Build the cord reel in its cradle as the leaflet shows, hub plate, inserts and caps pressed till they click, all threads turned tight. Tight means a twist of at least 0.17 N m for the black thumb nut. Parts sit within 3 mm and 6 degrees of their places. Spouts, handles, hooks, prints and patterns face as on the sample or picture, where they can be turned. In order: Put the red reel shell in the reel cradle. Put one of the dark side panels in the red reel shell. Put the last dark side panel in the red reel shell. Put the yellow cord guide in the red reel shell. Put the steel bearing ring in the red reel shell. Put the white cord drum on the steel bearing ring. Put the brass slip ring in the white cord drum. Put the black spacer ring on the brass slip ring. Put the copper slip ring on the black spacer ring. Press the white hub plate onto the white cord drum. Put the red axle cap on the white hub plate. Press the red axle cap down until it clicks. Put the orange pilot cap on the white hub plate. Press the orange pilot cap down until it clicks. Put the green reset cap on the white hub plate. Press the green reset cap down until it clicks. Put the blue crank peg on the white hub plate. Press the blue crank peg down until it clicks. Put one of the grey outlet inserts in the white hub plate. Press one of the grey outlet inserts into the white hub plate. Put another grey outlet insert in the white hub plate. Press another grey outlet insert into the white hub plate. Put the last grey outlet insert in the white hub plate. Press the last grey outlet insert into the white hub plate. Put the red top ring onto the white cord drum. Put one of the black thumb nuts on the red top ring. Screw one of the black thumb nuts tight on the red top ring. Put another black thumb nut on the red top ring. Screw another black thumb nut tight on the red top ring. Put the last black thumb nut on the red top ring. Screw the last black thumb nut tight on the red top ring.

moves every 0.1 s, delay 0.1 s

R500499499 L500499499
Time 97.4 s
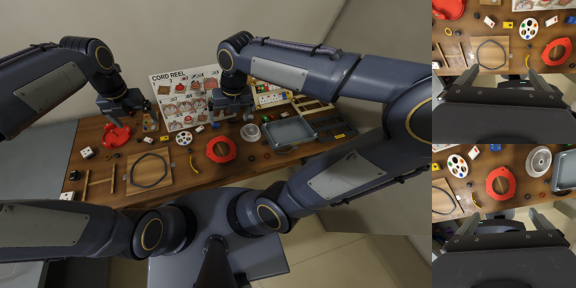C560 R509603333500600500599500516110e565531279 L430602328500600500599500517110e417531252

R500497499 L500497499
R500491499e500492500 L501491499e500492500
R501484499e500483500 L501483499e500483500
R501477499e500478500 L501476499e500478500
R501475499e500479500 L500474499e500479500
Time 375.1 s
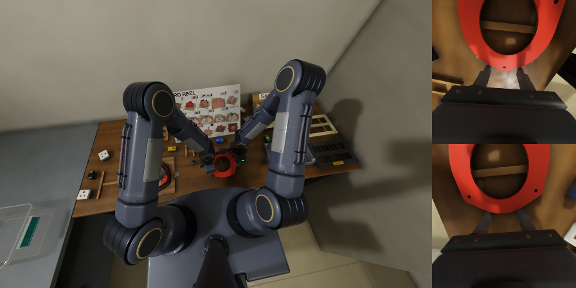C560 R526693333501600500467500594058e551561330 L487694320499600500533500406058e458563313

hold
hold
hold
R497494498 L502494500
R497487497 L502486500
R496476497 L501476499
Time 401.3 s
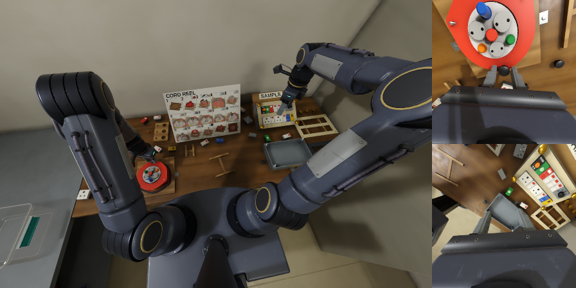C560 R572621364500600500558500581058e576537289 L411680326500600500401500517031e432550302

hold
L500499499501501500480
L500499499
hold
hold
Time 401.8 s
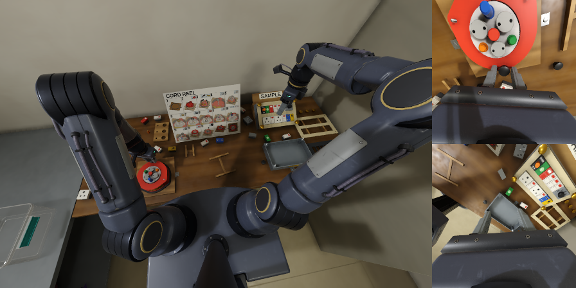C560 R572621364500600500558500581058e576537289 L412680326500600501401500516031e432549302

hold
hold
L500500499500512500500
L500500499500533500500
L500500499500547500500
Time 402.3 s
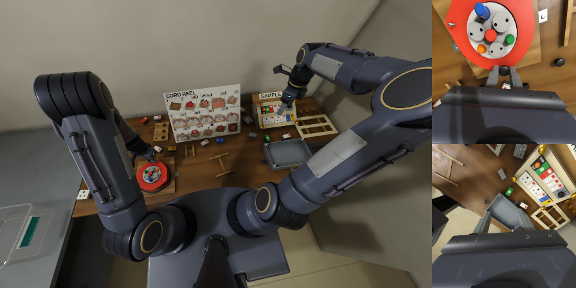C560 R572621364500600500558500581058e576537289 L412680326500600501404500530023e432549302

L499500499500551500500
L499500499500552500500
L499500499500551501500
L499500499500551501500
L500500499500552500500
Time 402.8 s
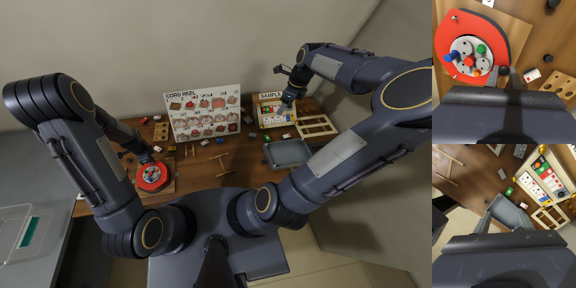C560 R572621364500600500558500581058e576537289 L412680326500600500470500596023e423549298

L500500499500552500500e480502493
L500500499500552500500
L499500499500551500500
L499500499500552500500
L499500499500552500500
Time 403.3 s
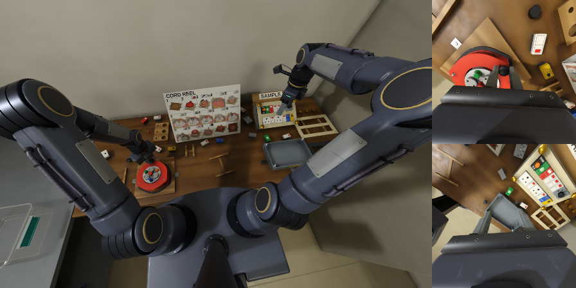C560 R572621364500600500558500581058e576537289 L412680326500600500563500577023e413550294

L500500499501552500500
L500500499501551500500
L500500499500551500500
L500500499500552500500
L500500499500552500500
